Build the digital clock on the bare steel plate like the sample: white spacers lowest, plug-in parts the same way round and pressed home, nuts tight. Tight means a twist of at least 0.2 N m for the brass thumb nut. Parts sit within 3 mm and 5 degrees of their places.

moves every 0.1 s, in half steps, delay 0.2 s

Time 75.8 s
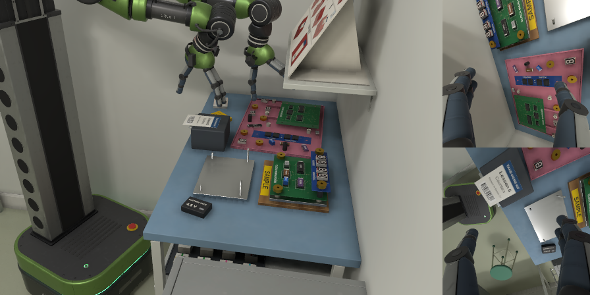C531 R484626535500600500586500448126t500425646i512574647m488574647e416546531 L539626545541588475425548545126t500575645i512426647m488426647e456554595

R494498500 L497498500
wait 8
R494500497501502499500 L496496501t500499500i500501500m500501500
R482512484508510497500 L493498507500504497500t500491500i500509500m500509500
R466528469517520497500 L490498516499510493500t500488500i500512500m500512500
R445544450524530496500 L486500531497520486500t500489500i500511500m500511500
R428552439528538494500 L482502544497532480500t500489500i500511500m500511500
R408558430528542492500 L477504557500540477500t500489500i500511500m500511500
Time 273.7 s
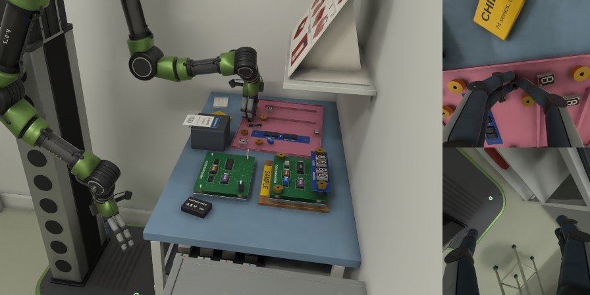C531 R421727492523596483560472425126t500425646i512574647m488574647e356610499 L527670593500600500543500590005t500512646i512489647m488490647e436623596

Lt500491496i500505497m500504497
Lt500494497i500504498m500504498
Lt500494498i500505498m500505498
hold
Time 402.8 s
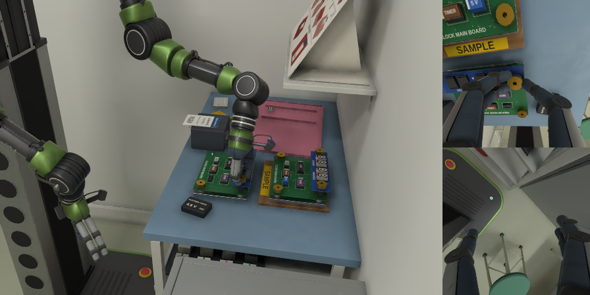C531 R415697452523596483560472425126t500425646i512574647m488574647e349580459 L513659478506600507436509424016t500517645i512484646m488483646e451584536

L497498506501642501500
L497498506500642500500
L500498506501640501500
L500498506501640501500
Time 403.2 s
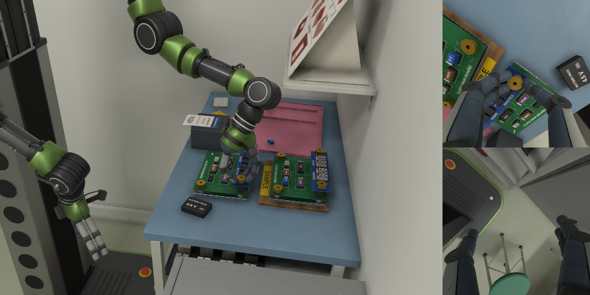C531 R415697452523596483560472425126t500425646i512574647m488574647e349580459 L513659478509600501402509485016t500517645i512484646m488483646e458577529

L501496504503640500500
L501496504501642499500
L501498504501640499500
L501498504501628499500
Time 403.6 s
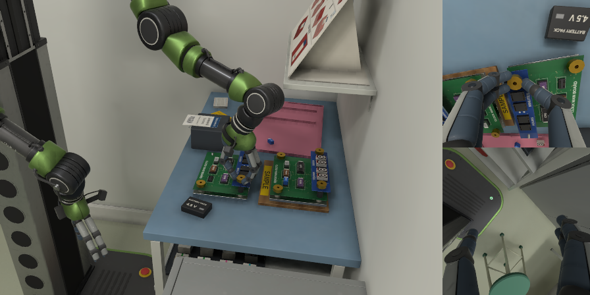C531 R415697452523596483560472425126t500425646i512574647m488574647e350580459 L513659479507600494422509562016t500517645i512484646m488483646e460574523

L503498503501608499500
L501496501501572499500
L501496501501538499500
hold
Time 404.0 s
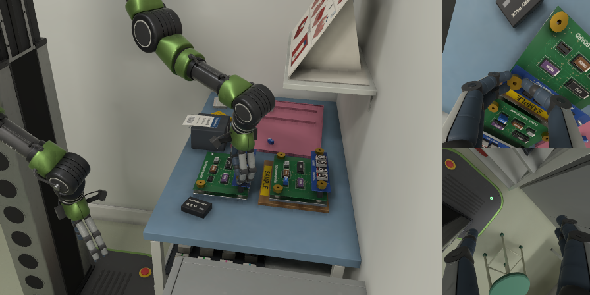C531 R415697452523596483560472425126t500425646i512574647m488574647e350580459 L514659479501600491476509597016t500516645i512484646m488483646e456576522

L499498501
hold
hold
Lt500495498i500503499m500504499
L499498501500498500500t500501500i500501500m500501500
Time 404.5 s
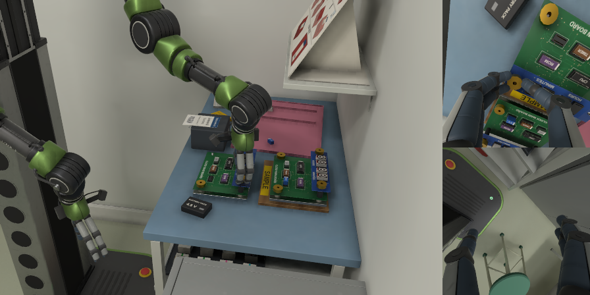C531 R415697452523596483560472425126t500425646i512574647m488574647e350580459 L514659479501600491482509598016t500517645i512484646m488483646e456576522

L499498501501482499500t500502500i500498500m500498500
L497498500501460499500t500502500i500497500m500497500
L497498500501422499500
L496498499499390499500t500501500m500499500
L496498501500370500500
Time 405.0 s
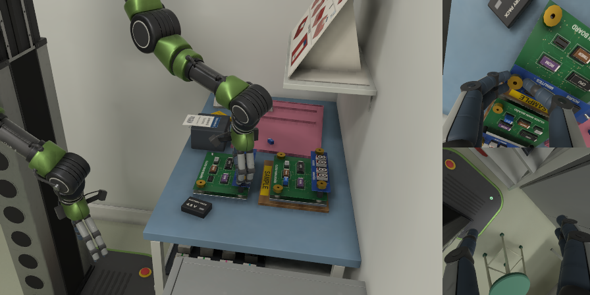C531 R415697452523596483560472425126t500425646i512574647m488574647e350580459 L514659479504600492463509592021t500519645i512481646m488480646e457575522

L496498501500362500500
L497498500500360500500
L497498500500360500500
L496498499499360501500t500501500
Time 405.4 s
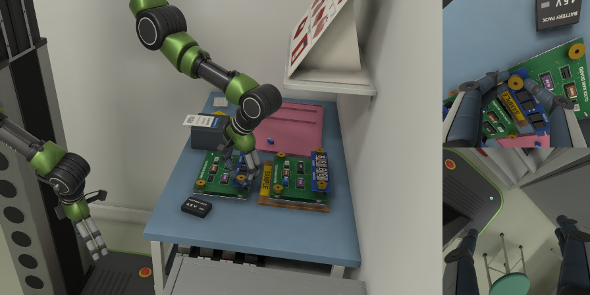C531 R415697452523596483560472425126t500425646i512574647m488574647e350580459 L514659478509600496413509549023t500520645i512481646m488480646e461574524

L499498499499360501500
L499498499499358501500
L500498500499358501500
L499498499499360501500i500499500
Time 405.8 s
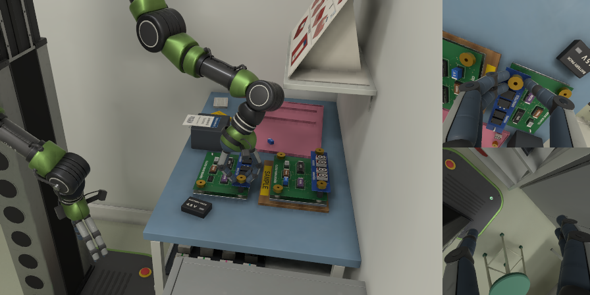C531 R415697452523596483560472425126t500425646i512574647m488574647e349580459 L514659478509600504405509470023t500521645i512481646m488480646e457579530

L500498500499360499500m500499500
L500500500499360499500
L499500501499362499500
L500498500499374499500
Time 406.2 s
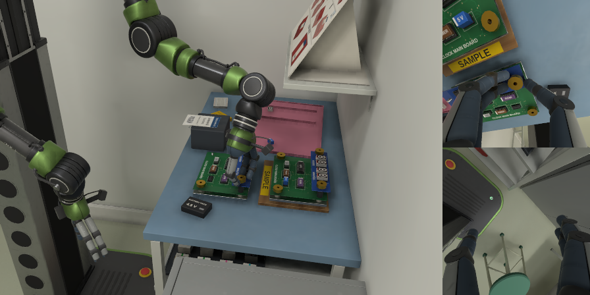C531 R415697453523596483560472425126t500425646i512574647m488574647e349580459 L514659478502600509468510406024t500521645i512480646m488480646e449585537

L500498500499392499500
L500498500499428499500
hold
hold
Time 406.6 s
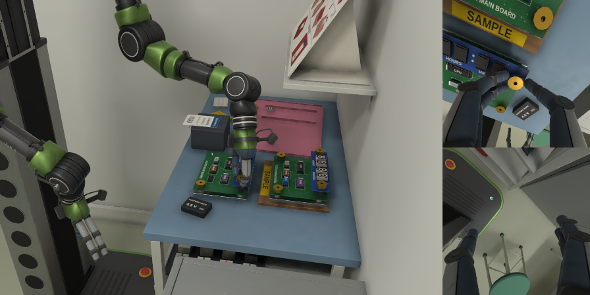C531 R415697453523596483560472425126t500425646i512574647m488574647e350580459 L514659478497600509527509404025t500521645i512480646m488479646e442588540

hold
hold
Lt500496500i500503500m500504500
L499498501500506500500t500495500i500504500m500505500
L497498500500520500500t500495500i500504500
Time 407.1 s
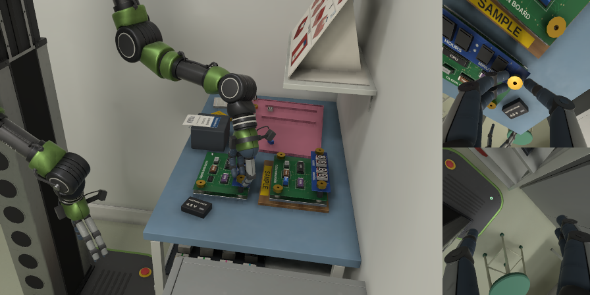C531 R415697453523596483560472425126t500425646i512574647m488574647e350580459 L514659478496600508537509407024t500521645i512480646m488479646e441588541

L497498500500540500500t500499500i500504500m500505500
L496500501500576500500t500498499i500501500m500501500
L496500501500608500500t500494498i500504499m500504499
L496500501500630500500t500489496i500506498m500506498
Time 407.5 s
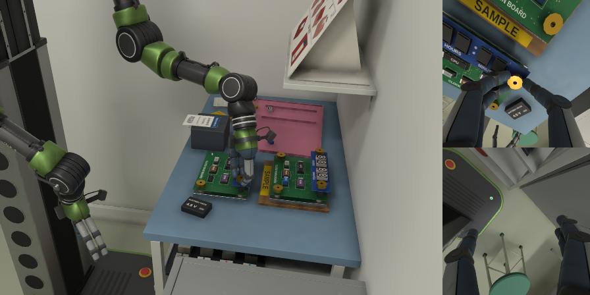C531 R415697453523596483560472425126t500425646i512574647m488574647e350580459 L514659478497600509523509403018t500518646i512483647m488484647e443588540

L496498501499638501500t500488495i500507497m500507497
L497498503499640501500t500488496i500508497m500507497
L497498503499640501500
L499498504499640501500
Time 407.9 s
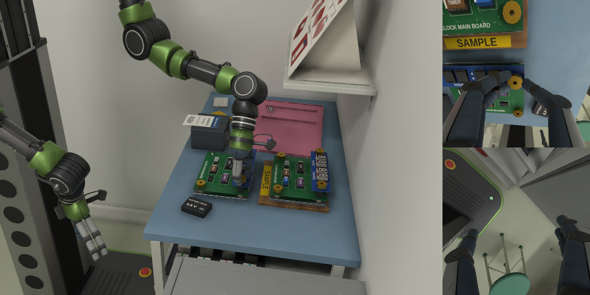C531 R415697452523596483560472425126t500425646i512574647m488574647e350580459 L513659478505600508444509418015t500517645i512484646m488484646e451583536

L499498504500640500500
L499498504501642501500
L499498504501642501500
L500496503501642501500
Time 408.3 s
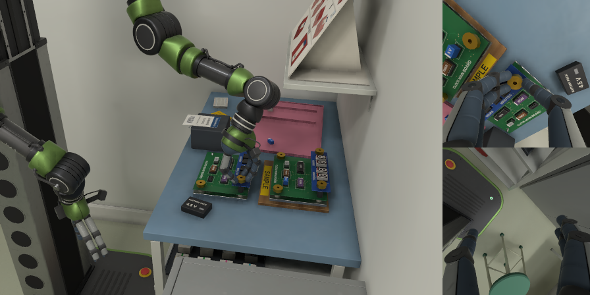C531 R415697453523596483560472425126t500425646i512574647m488574647e349580459 L513659478509600501402509485015t500517645i512484646m488485646e458577529

L501496504501640501500
L501496504501640499500
L501498504501638499500
L501498501501628499500
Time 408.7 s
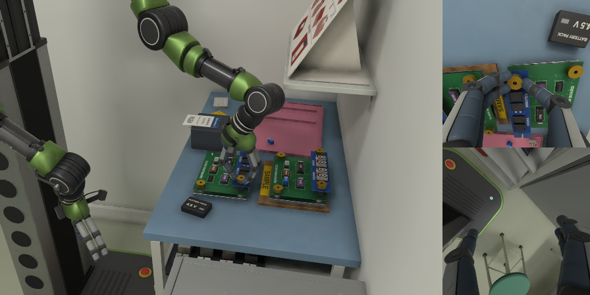C531 R415697453523596483560472425126t500425646i512574647m488574647e350580459 L513659479507600495416509553015t500517645i512484646m488485646e460573523

L501498501501610499500
L501496501501574499500
hold
hold
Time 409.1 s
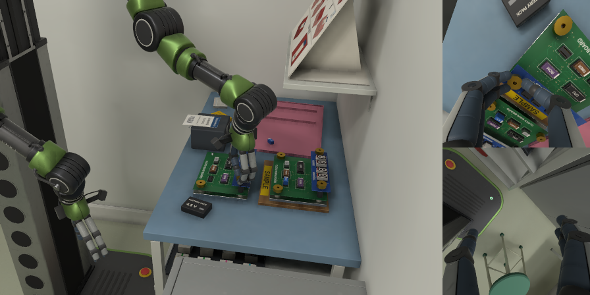C531 R415697453523596483560472425126t500425646i512574647m488574647e349580459 L514659479501600491476509597015t500516645i512484646m488484646e457575522

hold
hold
L497498500500502497500t500492497i500506498m500506498
L497498500500500497500t500497499i500502499m500502499
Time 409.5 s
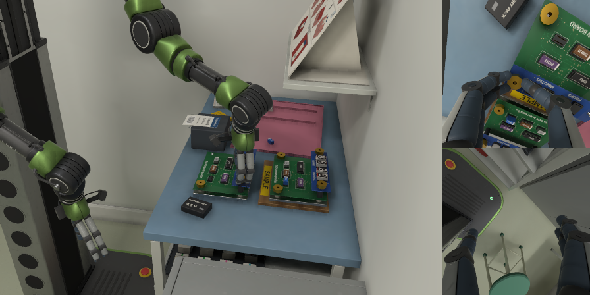C531 R415697452523596483560472425126t500425646i512574647m488574647e349580459 L514659479501600492481509598015t500516645i512484646m488484646e456576522

L497498500500484497500t500501500i500499500m500499500
L497498500499458499500t500502500i500498500m500498500
L497498500500422500500t500503500i500497500m500497500
L496498499500390500500i500497500
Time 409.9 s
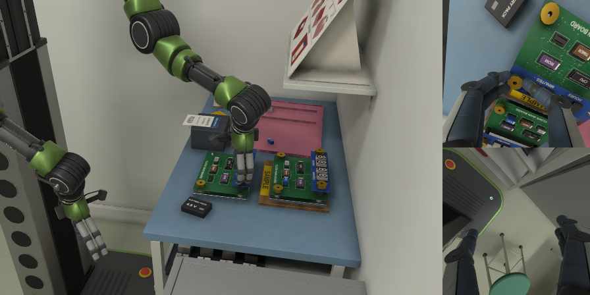C531 R415697453523596483560472425126t500425646i512574647m488574647e349580459 L514659479503600492477509597018t500518646i512483646m488483646e456576522

L497498500500370500500
L496498501500362500500
L496498501500360500500
L497498500500360500500
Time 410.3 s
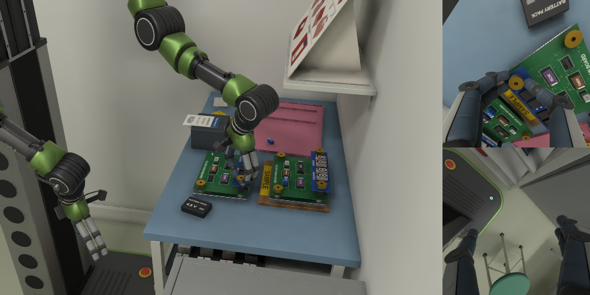C531 R415697452523596483560472425126t500425646i512574647m488574647e350580459 L514659478508600495425509565024t500521646i512480646m488481646e460573523

L497498500499360501500
L499498499499360501500
L499498499499360501500
L499498499499360501500t500501500m500499500
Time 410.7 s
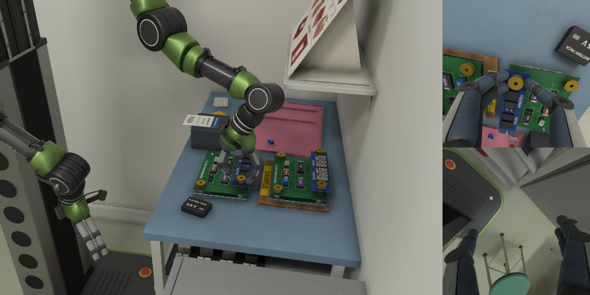C531 R415697452523596483560472425126t500425646i512574647m488574647e349580459 L514659478510600502401510490024t500521646i512480646m488481646e459577529

L500498500499360501500
L500500500500360500500
L501498501499358499500
L500498500499362499500
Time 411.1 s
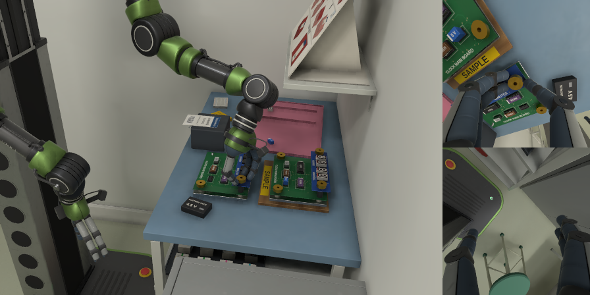C531 R415697453523596483560472425126t500425646i512574647m488574647e349580459 L514659478505600508440509421025t500522646i512480646m488480646e451583535

L500498500499374499500
L500498500499392499500
L500498500499428499500
hold
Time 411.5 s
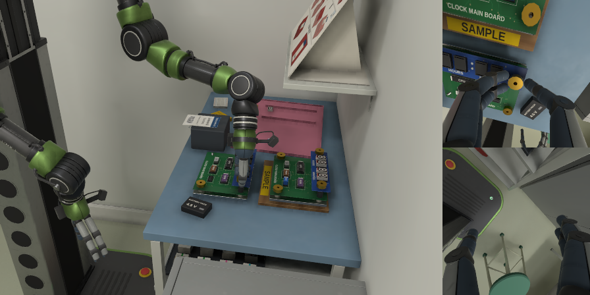C531 R415697453523596483560472425126t500425646i512574647m488574647e350580459 L514659478497600509521510403025t500522646i512480646m488480646e443587540

hold
hold
hold
Lt500495500i500504500m500504500
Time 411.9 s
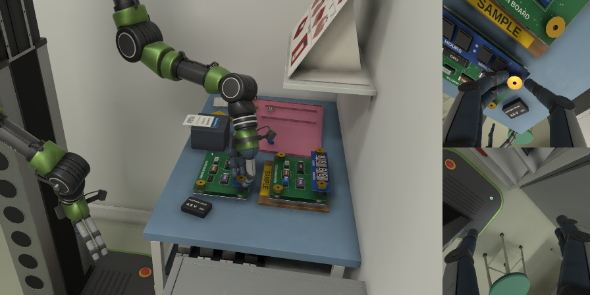C531 R415697453523596483560472425126t500425646i512574647m488574647e350580459 L514659477496600508536509407025t500522646i512480646m488480646e442588540

L496500501500506500500i500505500
L496500501500520500500t500495500m500504500
L496500501500540497500t500495500i500501500m500500501
L496500501500574497500t500496498i500502499m500502499
L496500501500606500500t500492497i500506498m500505498
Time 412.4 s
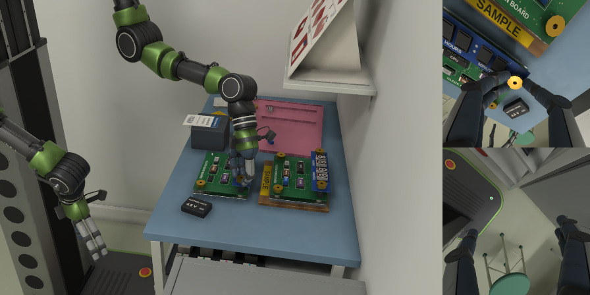C531 R415697453523596483560472425126t500425646i512574647m488574647e350580459 L514659478497600508530509405018t500518646i512482647m488483647e442588540

L496500501500630500500t500490495i500508497m500507497
L496498501499638501500t500489496m500507498
L494498503499640501500t500490496m500507498
L496498504499640501500
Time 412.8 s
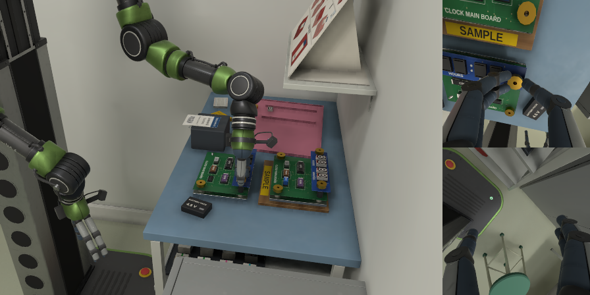C531 R415697452523596483560472425126t500425646i512574647m488574647e350580459 L514659477504600509462510408015t500516645i512484646m488484646e448585537

L497498506501642501500
L497496506501642501500
L499496504501642501500
L499496504501640501500
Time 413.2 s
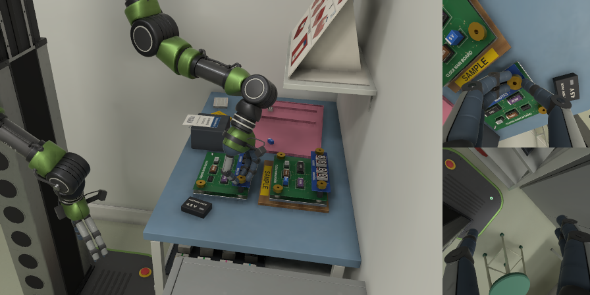C531 R415697452523596483560472425126t500425646i512574647m488574647e349580459 L513659478509600503407509466015t500516645i512484646m488484646e457579531

L500498506501640501500
L500496506501640501500
L501496504501640499500
L501496504501638499500
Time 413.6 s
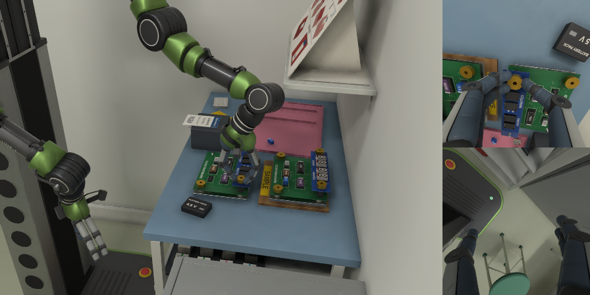C531 R415697453523596483560472425126t500425646i512574647m488574647e350580459 L513659478508600495411509545015t500516645i512484646m488484646e461574524

L503496503501628499500t500492497i500505498m500505498
L501498501501610499500t500491497i500506498m500506498
L501496501501572499500m500507498
L499496501501538499500
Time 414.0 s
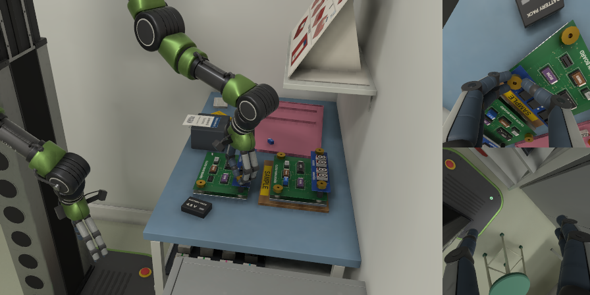C531 R415697452523596483560472425126t500425646i512574647m488574647e349580459 L514659479503600491466509594015t500517645i512484646m488484646e457575522

Lt500492497i500505498m500506498
L499498501t500494498i500504499m500504499
Lm500504498
hold
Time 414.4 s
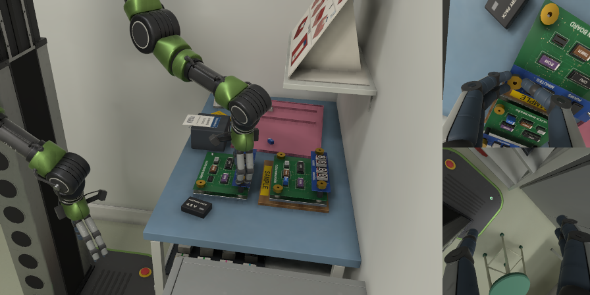C531 R415697452523596483560472425126t500425646i512574647m488574647e350580459 L514659479502600492482508598016t500517645i512484646m488483646e456576522

Lt500497499i500502499m500502499
Lt500499500i500501500m500501500
L499498501500492500500t500501500i500499500m500499500
L499498501500472500500t500503500i500497500m500497500
L497498500499440499500
L496498499499404499500
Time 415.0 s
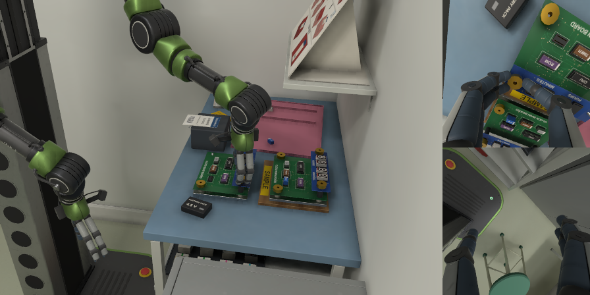C531 R415697452523596483560472425126t500425646i512574647m488574647e350580459 L514659479502600492477508597019t500519645i512482646m488482646e456575522

L496498499499378501500
L496498501499366501500
L496498501499362501500
L496498501500360500500
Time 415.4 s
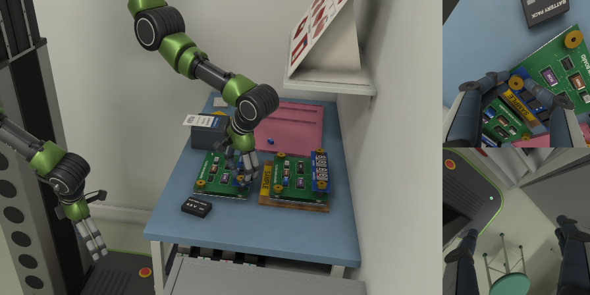C531 R415697452523596483560472425126t500425646i512574647m488574647e350580459 L514659478507600494425509565023t500521645i512481646m488480646e460573522

L496498499500360500500
L499498499499358501500
L499498499499360501500
L500498500499358501500t500501500
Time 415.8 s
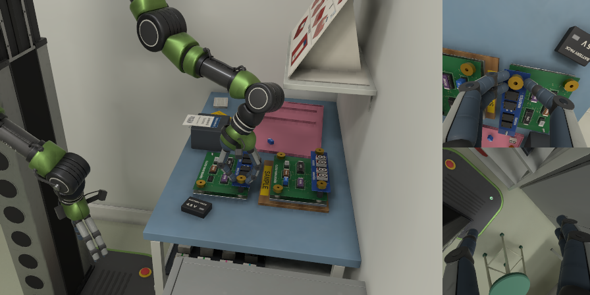C531 R415697452523596483560472425126t500425646i512574647m488574647e349580459 L513659478510600502403510479023t500521645i512480646m488480646e459577528

L497498500499360501500i500499500
L499500499499360501500
L500500500500360500500
L500500500500360500500
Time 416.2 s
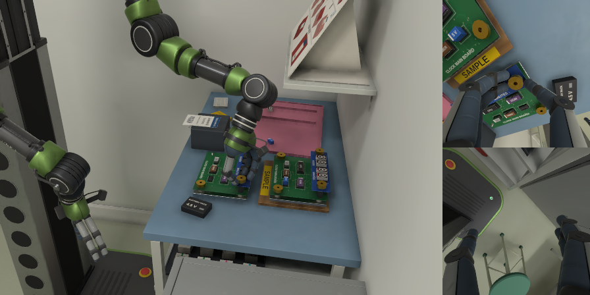C531 R415697453523596483560472425126t500425646i512574647m488574647e349580459 L514659478505600508441510420024t500522645i512480646m488480646e452583535

L500498500499366499500m500499500
L500498500499380499500
L500498500497410497500
L500498500499448499500
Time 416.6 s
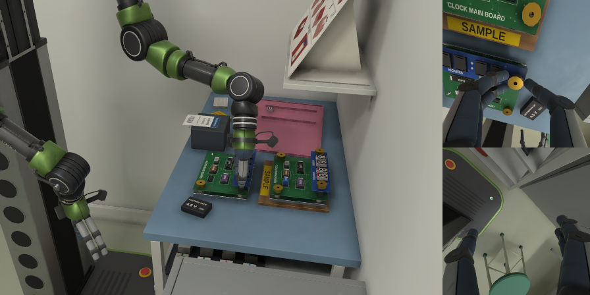C531 R415697453523596483560472425126t500425646i512574647m488574647e350580459 L514659478497600509522510403025t500522645i512480646m488479646e444587540

L499498501499478499500
hold
hold
hold
